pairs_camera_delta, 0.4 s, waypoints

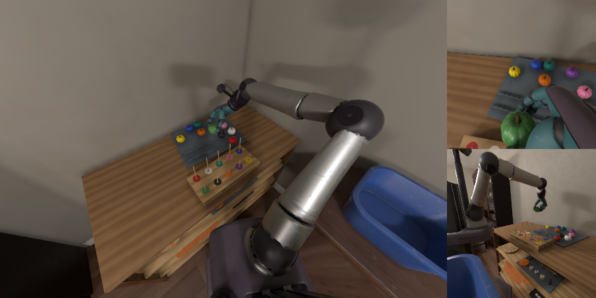R -43 -101 710, -36 88 30, -48 -45 75, 48, tips 15 15 124, 23 79 125, 6 77 125, -10 43 56, -22 42 51. Base. Head -8 50. Camera 759, 0 -64 -77

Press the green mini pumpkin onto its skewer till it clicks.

position x=-30 y=+118 z=-46 rotation rx=+4.9 ry=-21.2 rz=-6.1 grip=-14 thumb thumb_x=+1 thumb_y=+18 thumb_z=-3 index index_x=-1 index_y=-9 index_z=-1 middle middle_x=+0 middle_y=-8 middle_z=-2 ring ring_x=+0 ring_y=+0 ring_z=+0 little little_x=+1 little_y=-1 little_z=+1 | base forward=+0 left=+0 turn_left=+0.0 | head pan=+0.0 tilt=-0.2
